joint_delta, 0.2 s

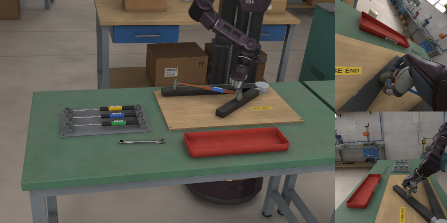R joints 72 33 -108 95 -146 75 -66, 527 -141 67, -1 1 -100, 85 -52 -1, 13, tips 14 22 91, 15 58 92, 5 36 61, -8 34 53, -18 33 47. Torso joints 808. Base. Camera 2115 -643 843, -87 11 -48, 9 99 6

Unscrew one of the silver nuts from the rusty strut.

R580372381383725581772496t500504500i500497500m500500501r500500501l501500504 T499 B500500500
